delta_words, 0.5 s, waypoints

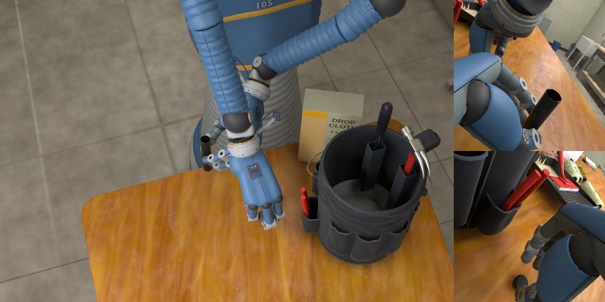R 49 1721 927, 0 100 0, 34 0 -94, 46, tips 27 39 198, 42 111 200, 11 111 200, -18 65 107. L -112 1670 1086, -77 56 -31, -38 -2 92, 21, tips 26 -49 198, 42 -96 200, 11 -97 199, -19 -69 90. Camera 1782, -3 84 55, 100 4 0

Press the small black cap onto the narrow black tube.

R left 1 down 33 close 1t500500500i500500501m500499500r500500500 L right 0 close 15t503483495i498509497m500507497r500500501
